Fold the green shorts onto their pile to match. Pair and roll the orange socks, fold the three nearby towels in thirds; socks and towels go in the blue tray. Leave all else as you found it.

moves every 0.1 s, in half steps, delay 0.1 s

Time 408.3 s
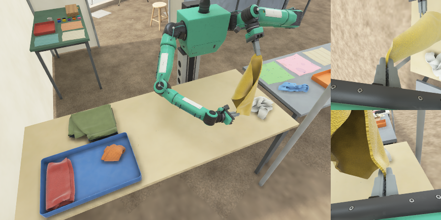C546 R611727467589526537538500407003e490704508 L623638489521575437505564577003e692620563

R459470484497500506500 L508496503509528480500
R461472485496498507500 L508496503509530480500
R462470484496500507500 L508496503509530480500
R464470485497500508500 L508496503506528480500
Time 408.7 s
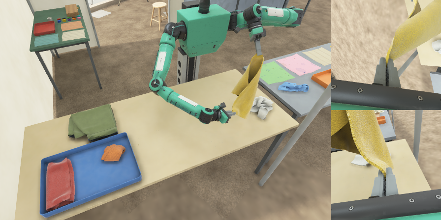C546 R601720463588532536538500407003e484699507 L625637488519576438534554577003e693619565

R463472488497500508500 L507496502506526483500
R466472488496500507500 L507498502506526483500
R468472489496500507500 L510498502506526483500
R469472491497500508500e485470490 L510500502506524486500
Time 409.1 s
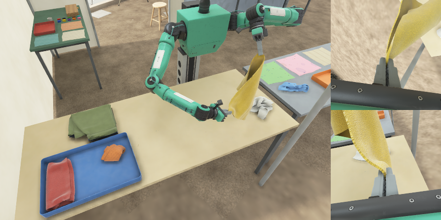C546 R594715460586538535538500407003e479694506 L627637488517576438555545570003e695619567

R470472490497500508500e485466490 L508504503506526486500
R468472489496500510500e486470491 L508506503507528485500
R468470489496500513500 L511508503507528485500
R468470489494500514500 L510512502507530485500
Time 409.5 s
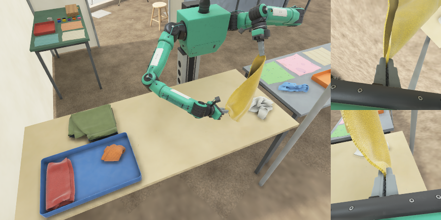C546 R587709457583545533537500407003e474687504 L629639488513578439572535560003e697620569

R468468489494500514500 L511516503507532485500
R468468489493500515500 L513516502507532485500e514510512
R468468489493500515500 L513518502506532486500e514512512
R468468489494500517500 L513520502506532486500e515518510
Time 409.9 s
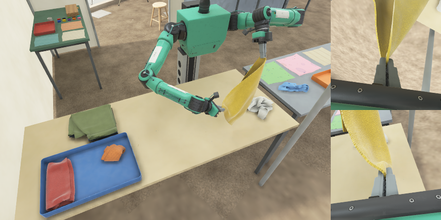C546 R579702455577556531537500407003e470679503 L631643487508580441588522542003e700622572

R469470491494500517500 L513522502504532487500e514520509
R469470491493500518500 L513524502506532489500e514520509
R472468491491500520500 L513524502506530492500e514522509
R472468491491502520500 L514524500504528493500e513520510
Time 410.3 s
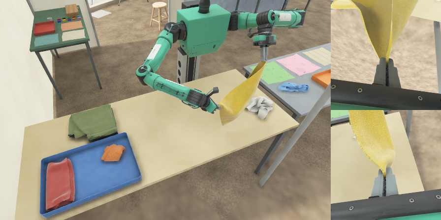C546 R573696452569567528537500407003e468671502 L634648487501582443597513521003e704626574

R476470492491502520500 L514524500503524494500e513520510
R477470494491500520500 L516526502504522496500e514526509
R479470495491500522500 L518532499506524500500e514532509
R479472498491500525500 L518538496506524503500
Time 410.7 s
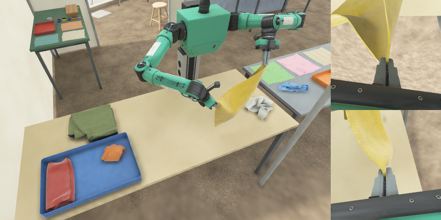C546 R567690450558578522536500407003e468664501 L637655486493584447599510503003e707631577

R479470498488500528500 L523546495507524507500
R477470500487502532500 L526552495507526510500
R476468498485502534500e520452489 L527558493508528511500
R477468500485500534500e519450490 L526558495510528510500
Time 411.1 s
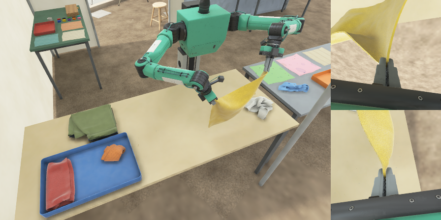C546 R562684449538591514535500406003e470655499 L642666484479586454598516485003e711641580

R479470501488500531500 L523556495511524509500
R480476502491502528500 L521550496510520507500
R484480501493502521500 L516534496507516504500
R491488503494500514500 L510520499504510501500
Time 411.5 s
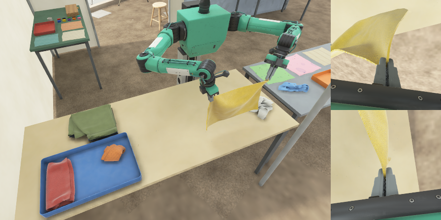C546 R559679449520598508535500406003e473647498 L647676483469588464594522473003e712648580

R496494504 L501508501501506501500
R497496503
L500498503
L500498503
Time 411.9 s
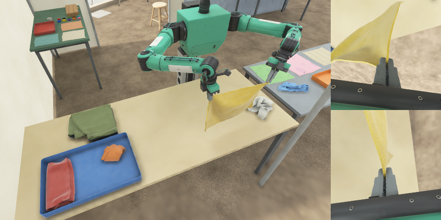C546 R558678449516598506535500406003e474647498 L647678482467588466592524470003e712649580

hold
hold
hold
L497498503
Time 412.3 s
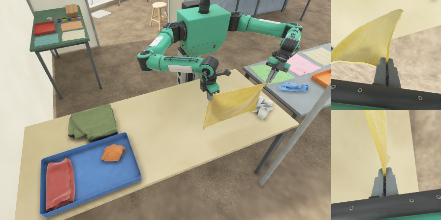C546 R558678449516598506535500406003e474647498 L647678482467588466592524470003e712649580

hold
L499498501
hold
hold
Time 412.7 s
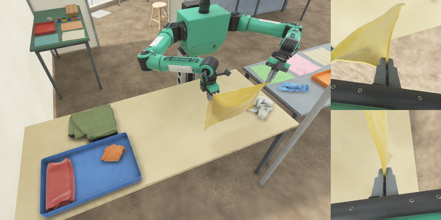C546 R558678449516598506535500406003e474647498 L647678482467588466592524470003e711649580

hold
hold
hold
hold
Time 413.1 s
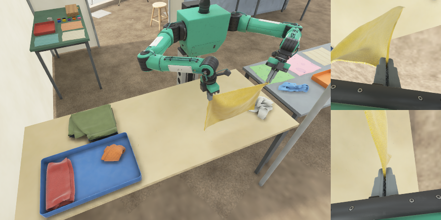C546 R558678449516598506535500406003e474647498 L647678482467588466592524470003e711649580

hold
R500498503
hold
hold
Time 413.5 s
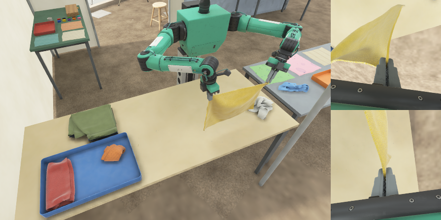C546 R558678449516598506535500406003e474647498 L647678482467588466592524470003e711649580

hold
hold
R491524503499500499500 L496522504e500504500
R484552504496500499500 L493548507499502499500
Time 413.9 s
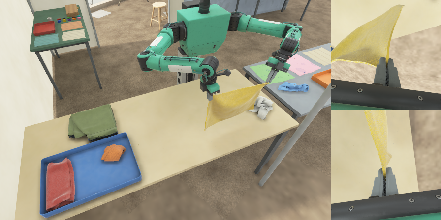C546 R557682449517598505535499406003e473648498 L647682483467588466592523470003e712649580

R479576507494500497500 L488572511496502499500
R480584511492500497500 L486582514493502498500
R481582524487500496500e456532520 L485580525492502497500
R484568535486500494500 L485568536490502496500
